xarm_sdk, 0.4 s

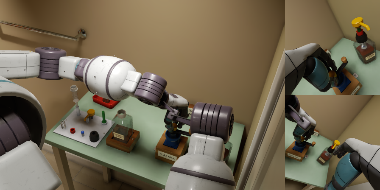R 484 -479 254, 0 0 -100, 100 0 0, 119, tips 21 -14 152, 30 130 154, 6 130 155. L 599 -299 166, -1 0 -100, -99 15 1, 20, tips 22 -38 152, 34 -77 154, 9 -81 155. Camera -101 -635 918, 65 44 -62, 57 -82 0
right.set_servo_cartesian([484.2, -479.4, 254.2, -180.0, 0.0, 90.0])
right.set_gripper_position(850)
right.move_thumb(21.3, -13.5, 151.9)
right.move_index(30.0, 129.6, 153.6)
right.move_middle(5.7, 130.2, 154.5)
left.set_servo_cartesian([599.1, -299.1, 165.8, 179.7, 0.0, -98.4])
left.set_gripper_position(142)
left.move_thumb(22.0, -38.3, 152.3)
left.move_index(33.6, -76.6, 153.8)
left.move_middle(9.1, -80.5, 154.6)

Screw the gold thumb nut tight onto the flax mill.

right.set_servo_cartesian([484.1, -479.2, 254.6, -180.0, 0.0, 90.0])
left.set_servo_cartesian([599.6, -296.3, 165.6, 179.8, 0.2, -141.7])
left.set_gripper_position(21)
left.move_thumb(22.8, -54.3, 147.3)
left.move_index(32.2, -69.5, 151.8)
left.move_middle(8.0, -69.4, 150.5)
